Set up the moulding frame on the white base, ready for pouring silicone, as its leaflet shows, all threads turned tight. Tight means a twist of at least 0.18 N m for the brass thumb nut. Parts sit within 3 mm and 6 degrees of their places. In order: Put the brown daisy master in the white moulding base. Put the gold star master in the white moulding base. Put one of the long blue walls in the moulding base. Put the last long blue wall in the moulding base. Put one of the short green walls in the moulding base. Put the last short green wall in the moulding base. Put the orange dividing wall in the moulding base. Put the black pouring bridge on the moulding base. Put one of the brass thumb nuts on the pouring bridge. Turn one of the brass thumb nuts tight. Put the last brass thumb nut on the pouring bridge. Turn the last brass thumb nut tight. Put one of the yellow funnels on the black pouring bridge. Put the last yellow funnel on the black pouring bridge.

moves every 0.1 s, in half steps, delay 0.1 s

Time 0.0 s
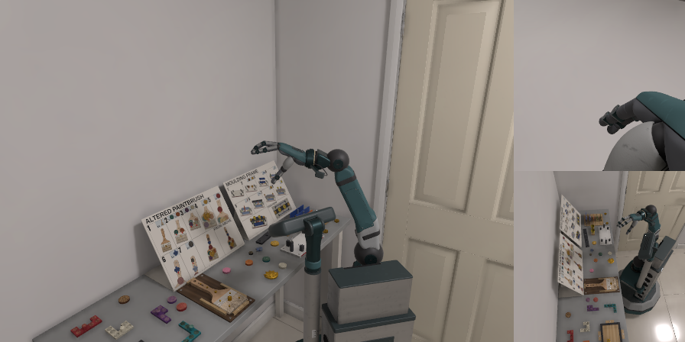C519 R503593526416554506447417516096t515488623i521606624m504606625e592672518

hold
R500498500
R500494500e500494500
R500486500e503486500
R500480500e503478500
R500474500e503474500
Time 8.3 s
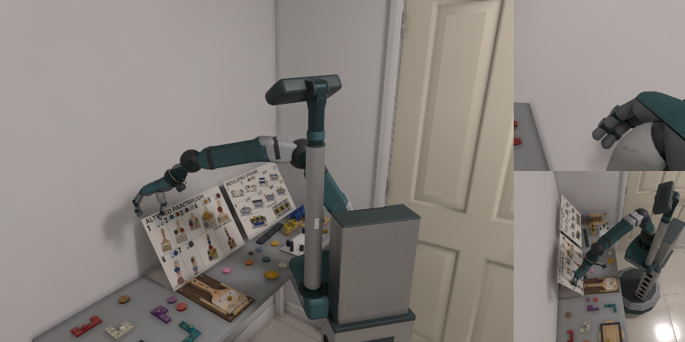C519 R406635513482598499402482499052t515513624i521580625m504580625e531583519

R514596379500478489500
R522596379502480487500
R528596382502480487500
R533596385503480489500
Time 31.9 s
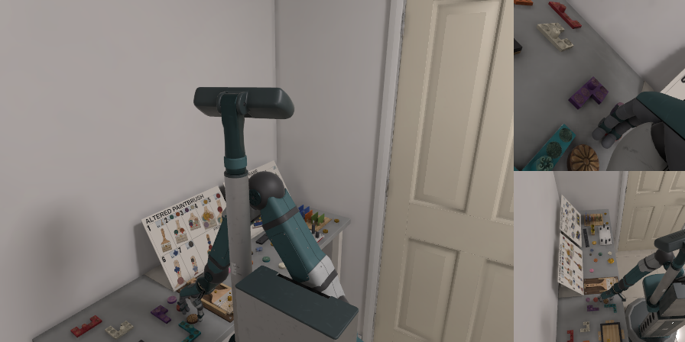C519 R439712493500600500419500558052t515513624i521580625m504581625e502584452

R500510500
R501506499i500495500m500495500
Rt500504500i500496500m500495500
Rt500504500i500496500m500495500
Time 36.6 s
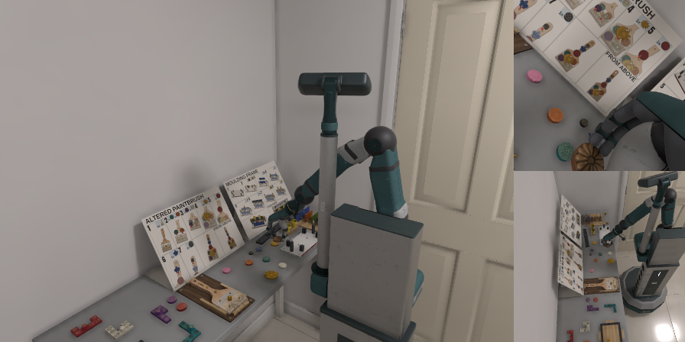C519 R518684572500600500420500560032t515522624i522570625m504569625e593572515

B556500501
B551500501
B546500501
B540500501
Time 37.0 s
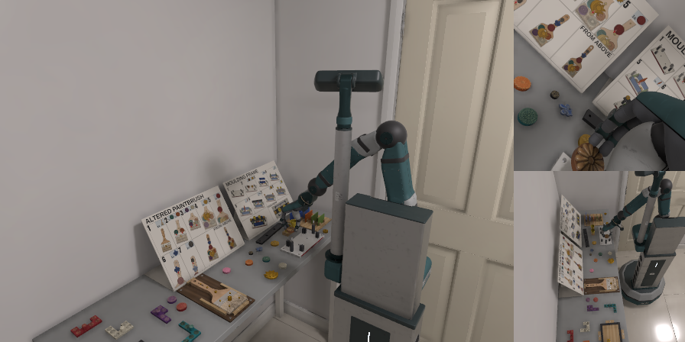C519 R534684592500600500420500560032t515522624i522570625m504569625e611572538

B533500501
B525500501
B518500500
B511500500
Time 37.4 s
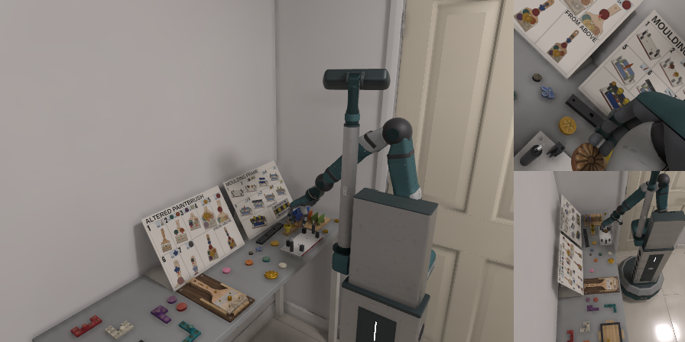C519 R540684601500600500420500560032t515522624i522570625m504569625e617572546

hold
hold
R499522499
R500550503
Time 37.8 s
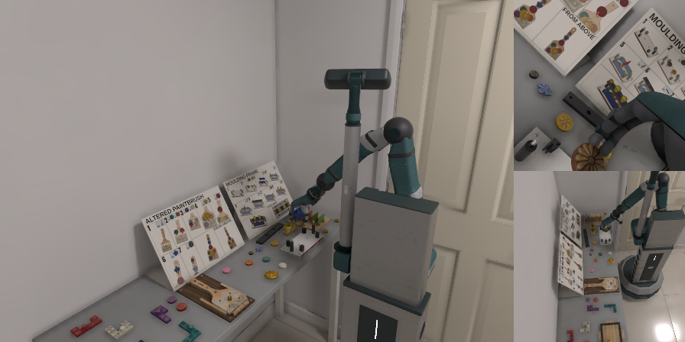C519 R541685602500600500420500560032t515522624i522570625m504569625e618572549

R498578504
R500592503
R501580501
R501556501
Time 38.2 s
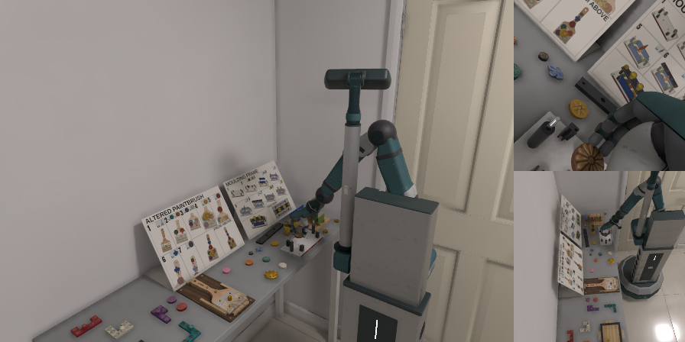C519 R541703603500600500420500560032t515522624i522570625m504569625e606577559

R501528499
hold
R500500500i499491498m501494498
hold
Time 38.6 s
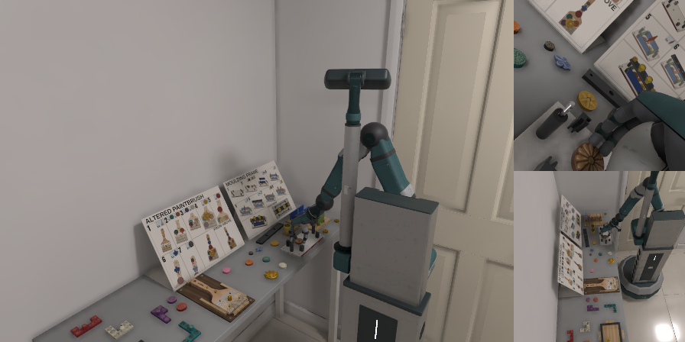C519 R541707603500600500420500560032t515522624i522570625m504568625e603579561

hold
R500506500
R500512500500502500500
R499514501
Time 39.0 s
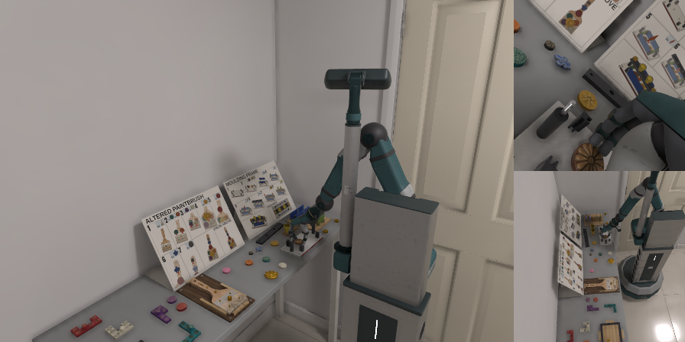C519 R541708603500600500420500560032t515522624i521570625m504568625e602579562

R500512500
R500510500500500500500
R500508500
R500506500
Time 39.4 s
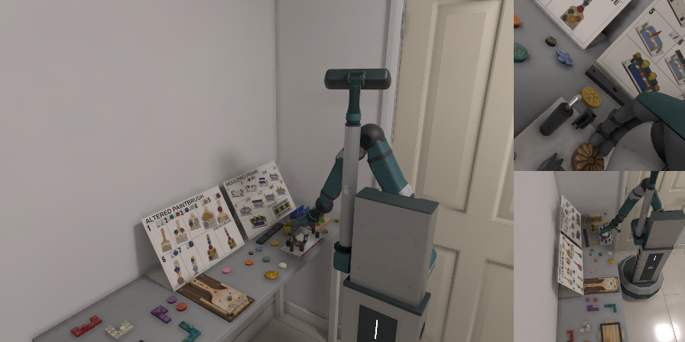C519 R541710603500600500420500561032t515522624i521570625m504568625e600580563

R500504500
hold
hold
Rt501510498i499493498m500496498
Rt500504500i500498500m500499500
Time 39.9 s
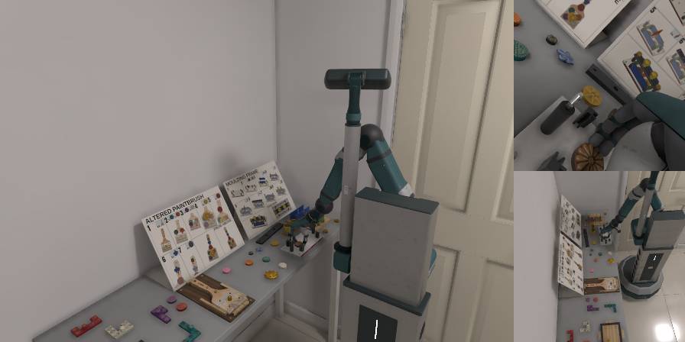C519 R541711603500600500420500561032t515522624i521570625m504568625e599581563

Rt500499500i500501500m500501500
Rt500497500i500503500m500503500
Rt500496500i500505500m500505500
Rt500494500i500508500m500510500
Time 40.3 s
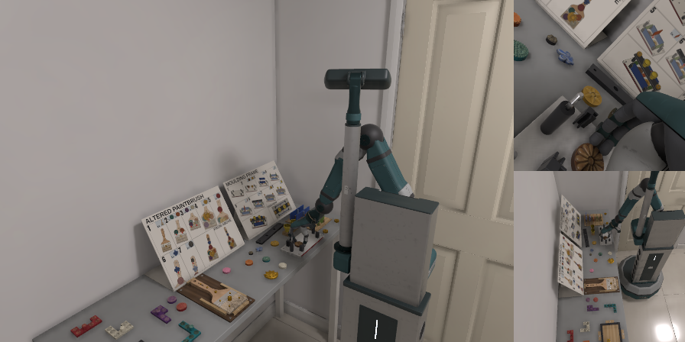C519 R541711603500600500420500561039t515519625i521573625m504571625e599581563

Rt500497500i500505500m500507500
hold
R501496499t500498500i500503500m500503500
R501478499m500502500
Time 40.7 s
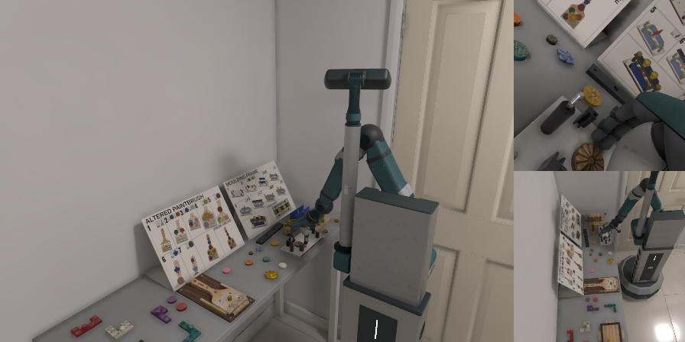C519 R541711603500600500420500561049t515515625i521578625m504579625e600580563

R500458500i500502500
R491452502
R477460507500498500500
R447476516500494500500
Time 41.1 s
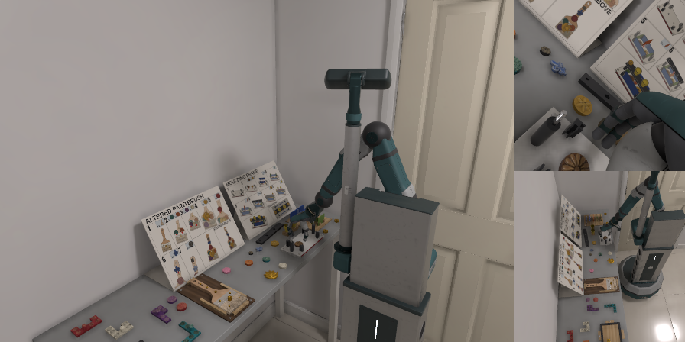C519 R539702604500600500420500560052t515514625i521580625m504580625e605577559

R420492522500492500500
R403500524500492500500
R401500525500492500500
R427502518
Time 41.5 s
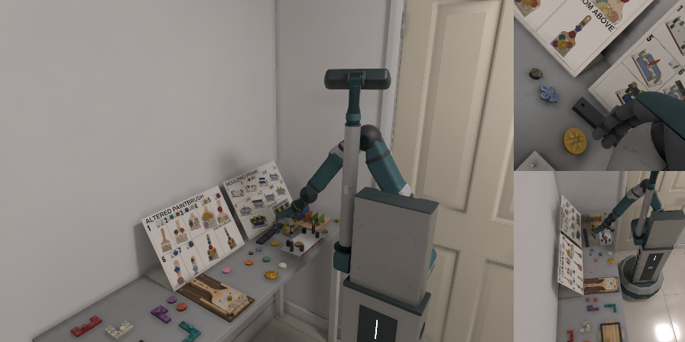C519 R522701608501600500417501556052t515514625i521580625m504580625e598581562

R457508509500498503500
R481522503
R494530500
R499524499
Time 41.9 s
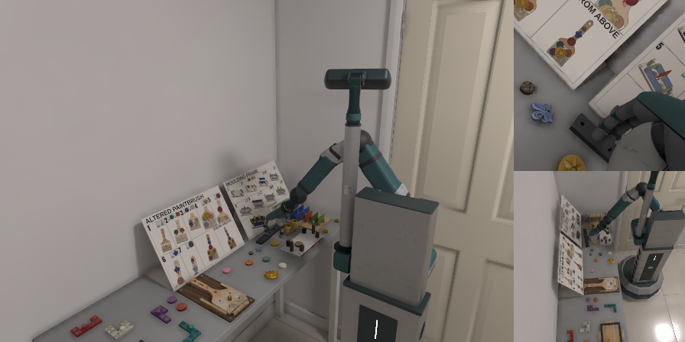C519 R514705610500600500416500554052t515514625i521580625m504580625e589587566

hold
hold
hold
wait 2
R503500500
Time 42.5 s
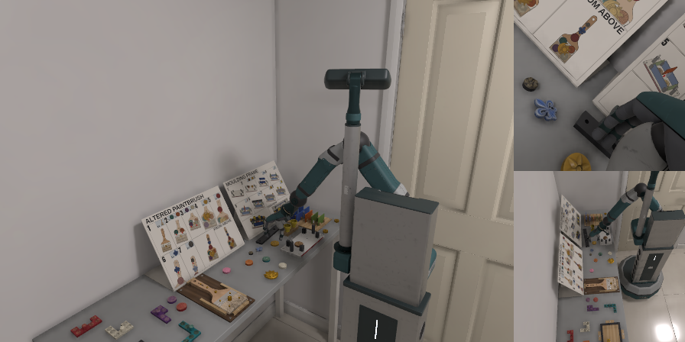C519 R514706610500600500416500554052t515514625i521580625m504580625e589587566

R504500502
hold
hold
hold
R500510503500500500500
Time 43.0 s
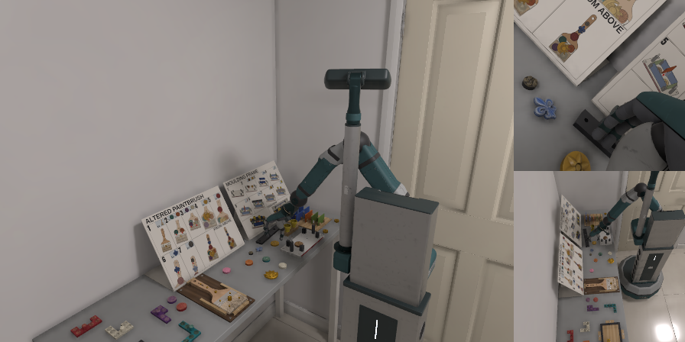C519 R514706611500600500416500555052t515514625i521580625m504580625e589587567

R501522504
R501528504
R501526501
R501522499
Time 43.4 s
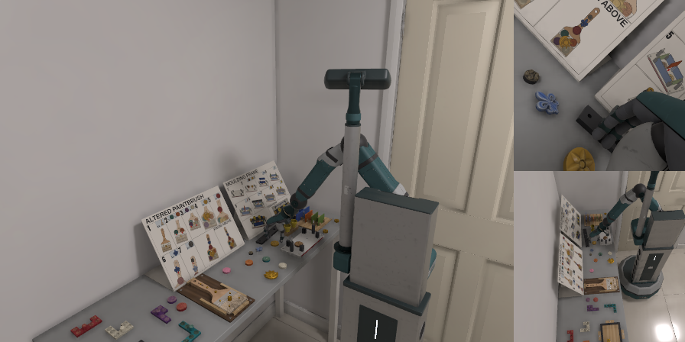C519 R514711611500600500416500555052t515514625i521580625m504580625e586590569

R500516500t501506500i500495500m500495500
R500512500
Ri500495500m500495500
R500502500t500504500i500495500m500495500
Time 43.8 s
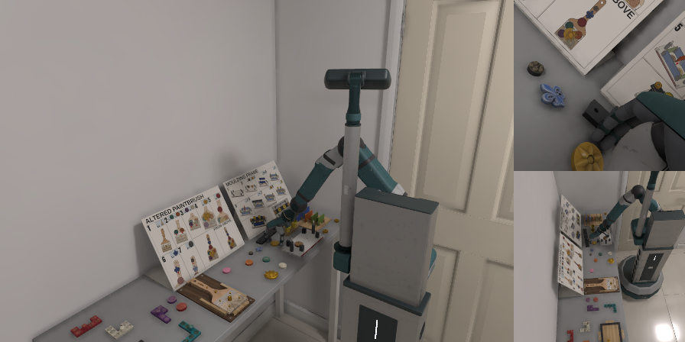C519 R514714611500600500416500555043t515518625i521576625m504576625e585591569

Rt500505500i500495500m500495500
Ri500495500m500495500
Rt500506500i500495500m500495500
R500500500t500502499i500499500m500495500
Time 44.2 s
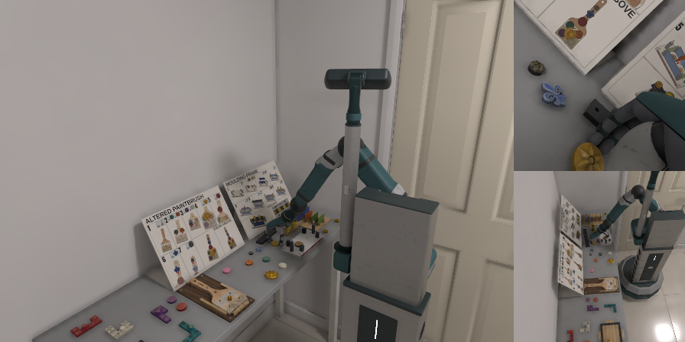C519 R514714611500600500416500555036t515519625i521571626m504570625e585591569

R503488500m500498500
R510472502500502500500t500508498i500496499
R529454506500504500500t501512498i500492498m500498499
R551444508500508500500t501510499i500493499
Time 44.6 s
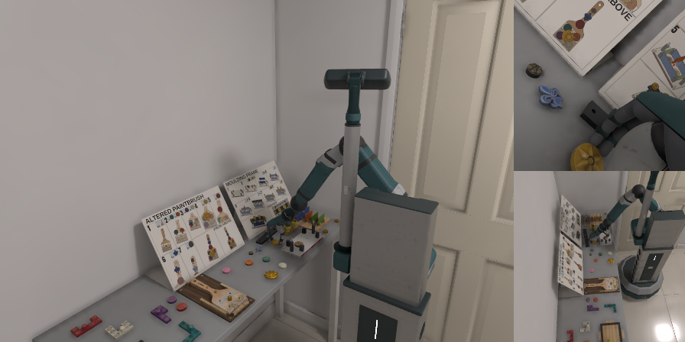C519 R516710611500600500417500556034t515521624i521570626m504569626e589587568

R576452512500512500500t501511498i499492498
R594466514500514500500t501512498m500497498
R608484517500518500500t501513498i499491498m500496499
R615500519500520500500t501514498i500490498m500496499
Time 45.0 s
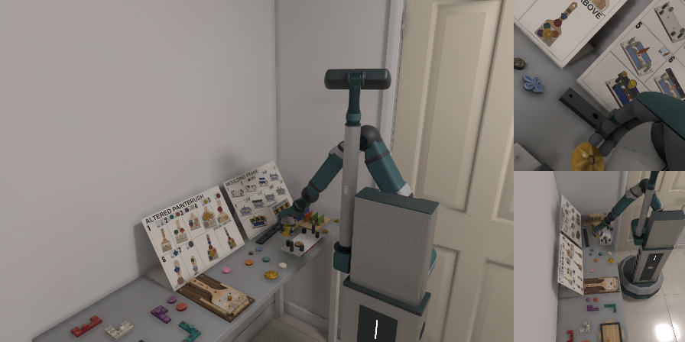C519 R533701614499600500422499563033t515521624i521570625m504568625e603579563

R601510519499518499500t501514497
R576516515499514499500
R545524510500508497500
R521528508501504499500t501512498i499491498
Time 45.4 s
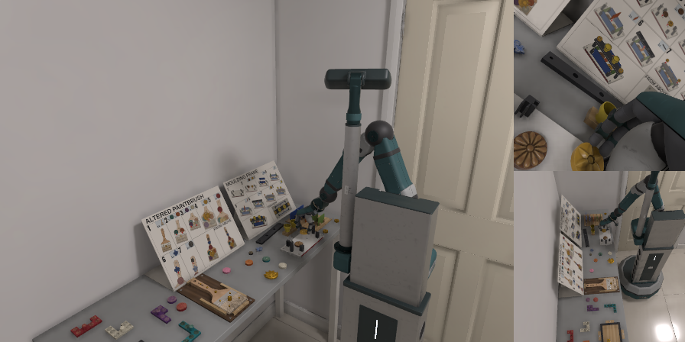C519 R551703616499600500431500572032t515522624i522570626m504568625e608578564

R507520505500502500500t501509498i499492498m501497499
hold
hold
Rt501511498
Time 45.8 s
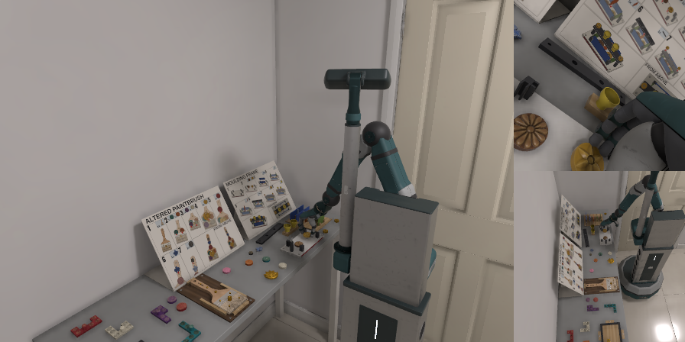C519 R553707617500600500432500573033t515521624i521569625m504568625e606579565

R501500501
R500506503
R500514503
R499516501
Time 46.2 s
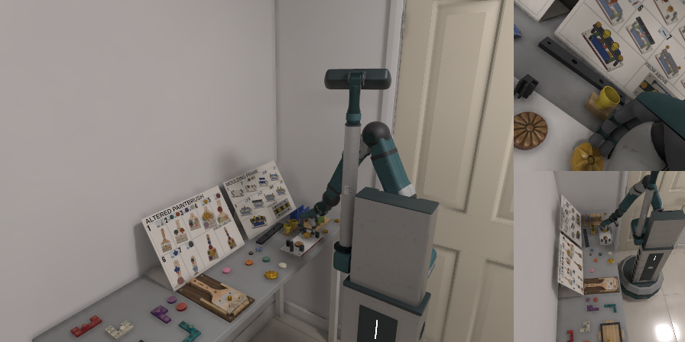C519 R553708617500600500432500573033t515521624i521569625m505568625e605579567

R500512500
R500508500
R500508500
R500508500
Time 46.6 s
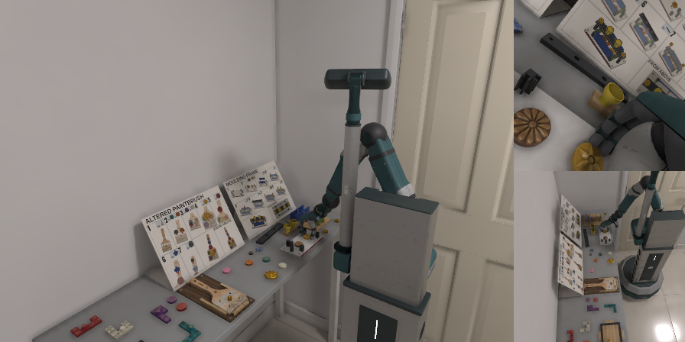C519 R552710618500600500432500573033t515521624i521569625m505568625e604580568

Rt501512498
hold
hold
Rt500506499i500496499m500498499
Rt500499500i500499500m500499500
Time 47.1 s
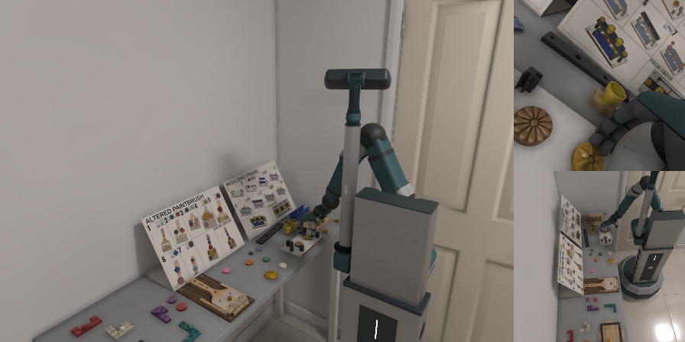C519 R552711617500600500432500573033t515521624i521570625m505568625e604581568

Rt500497500i500502500m500502500
Rt500496500i500504500m500504500
Rt500494500i500507500m500509500
Rt500497500i500506500m500510500
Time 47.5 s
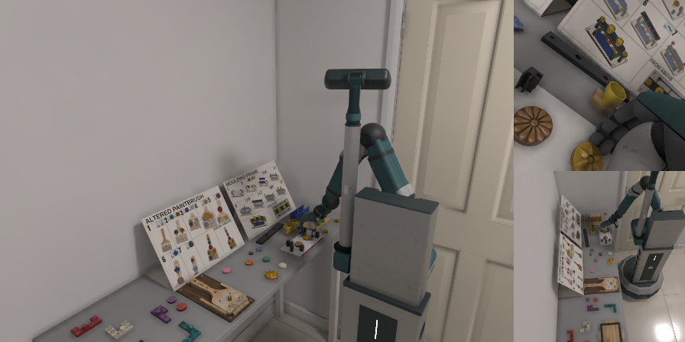C519 R553711617500600500432500573039t515518624i521573626m505571625e604581568

Rm499509500
Rm499506500
R501492501
R501476501
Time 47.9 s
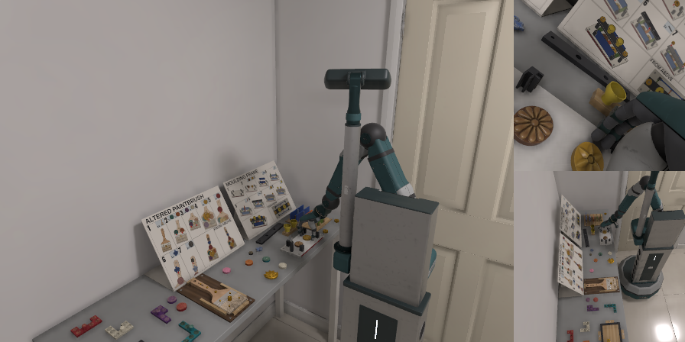C519 R552711617500600500432500573049t515516624i521578626m504580625e604580568

R501462501m499501500
R503460500m499499500
R500470500m500497500
Rm500496500
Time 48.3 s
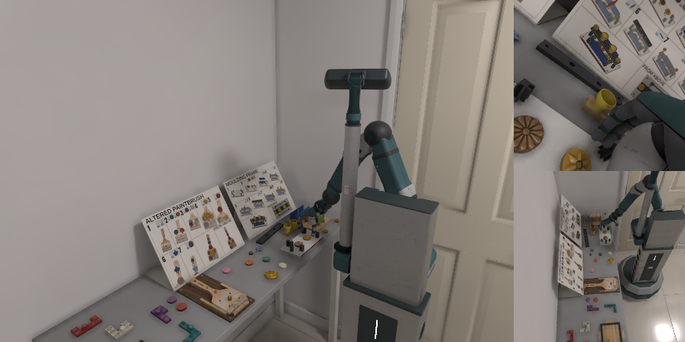C519 R553703617500600500432500573049t515516624i521578626m504581625e609577563

hold
hold
hold
Rt500499500i500501500
Rt500494501i500508501m501505501
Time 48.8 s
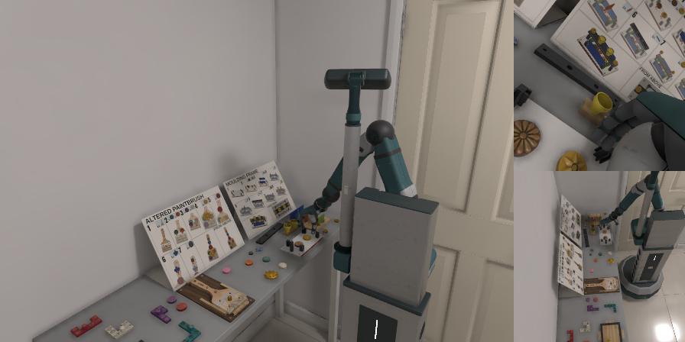C519 R552703618500600500432500573048t515515624i521578626m504578625e609577563

Rt500484501i501518501m501514501
Rt500479500i502520500m502522501
Rt500479498i502518498m502522499
Rm502515499
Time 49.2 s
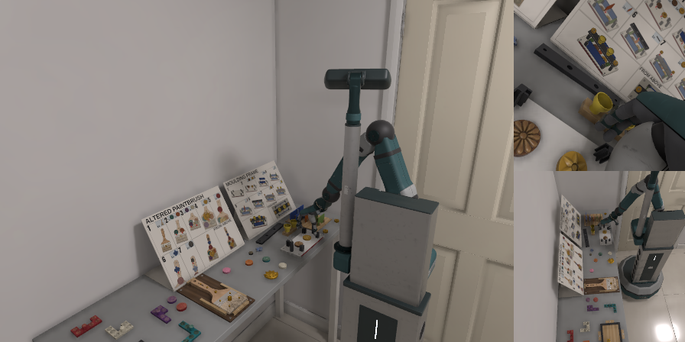C519 R552703617500600500432500573092t515494625i523601626m506599627e609577563

Rm501507499
Ri500502499
hold
R501496501t500511501i500494500m500493499
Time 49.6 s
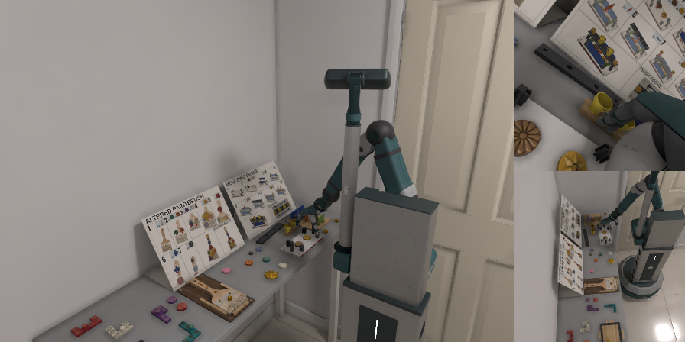C519 R552703617500600500432500573096t515488623i523602625m506606626e609577563

R502484514501500499500t500516502i500490500m500488500
R501470531504498496500t500515501i500490500m500488500
R502454552506496495500t500511500i501490499m500488500
R502444574510496493500t500510500i501489500m500488500
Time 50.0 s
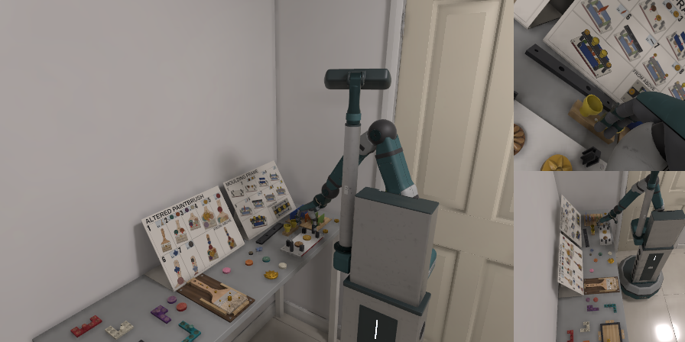C519 R553697624502600503431500572071t515505625i524590626m506592625e611576562

R504448594513494491500t500512500i500489500m500488500
R505464604513492488500t500511500i500488500m500488500
R505482612513492488500t500510500i500488500m500488500
R506496614513492488500t500509500i500488500m500488500
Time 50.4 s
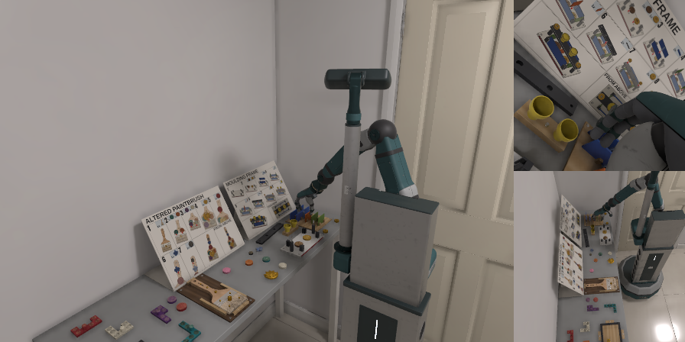C519 R553688646510599512427499568043t515518625i524575626m506576625e610578568

R509510611513490488500t500510500i500495500m500489500
R508520604513490488500t500504500i500494500m500495500
R505524582512492492500t500504500m500496500
R505524555509494495500t501503499m500498499
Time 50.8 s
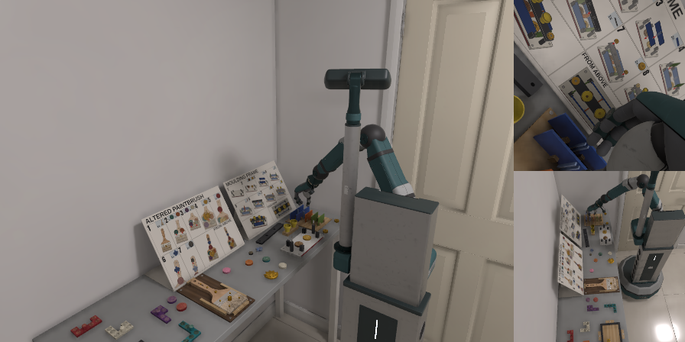C519 R554692668517596521423500563026t515526625i524566626m506567625e606586581

R503528530506496497500t501508498i499496499m500495499
R504528513503498497500t500501500i500499500m500499500
R503516503i500501500m500501501
R501506499
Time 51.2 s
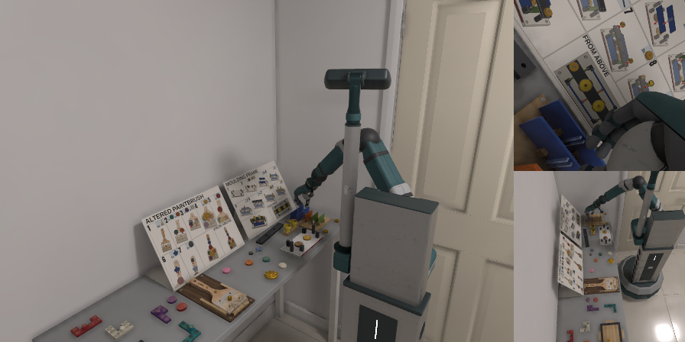C519 R555697672519595523421501562020t515529624i524564625m506564625e604589585

Ri500501500m500501500
hold
R499502501
R499516501501500501500
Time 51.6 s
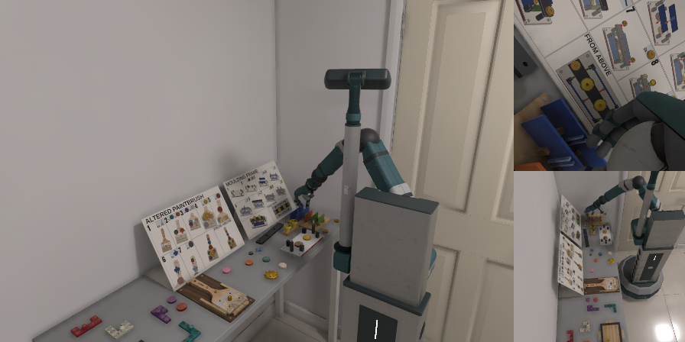C519 R555697672519595524421500562022t515529625i524565625m506565625e604589585

R497530500
R497532500
R499528501
R500522500
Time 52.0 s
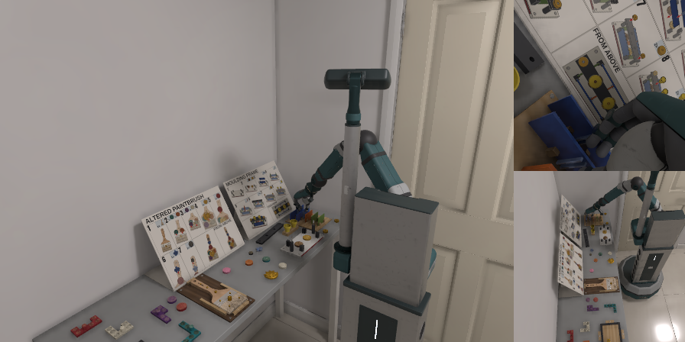C519 R554703672518595524421500562022t515529625i524565625m506565625e602592588

R501518499t500506500i500495500m500495500
R501510499
R500506500t500506500i500495500m500495500
Rt500505500i500495500m500495500
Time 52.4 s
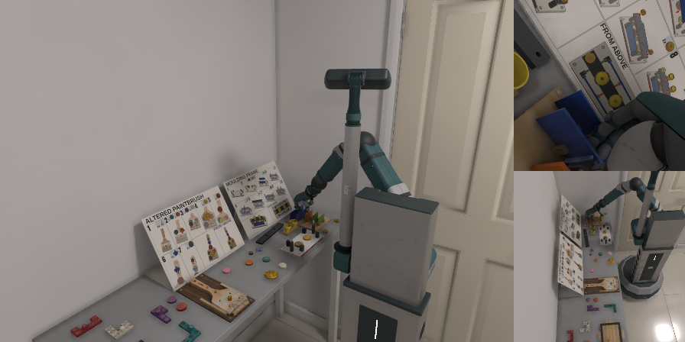C519 R555706672518595524421499562012t515534625i524561625m506560625e602594590

R500500500t500505500i500495500m500495500
Rt500505500i500494500m500495500
Rt500500499m500501500
R500496500t500506498i499498499m500498499
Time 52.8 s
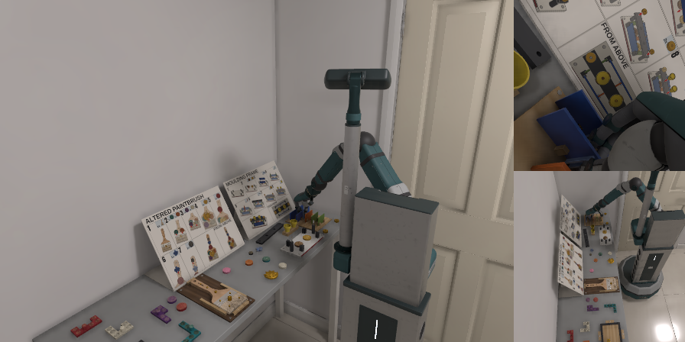C519 R554706672518595524421499562006t515535625i524556626m506557626e602594590

R500480500t501509497i499498498m500497498
R503460497
R512442489501500499500i499496499
R525434480m499496499
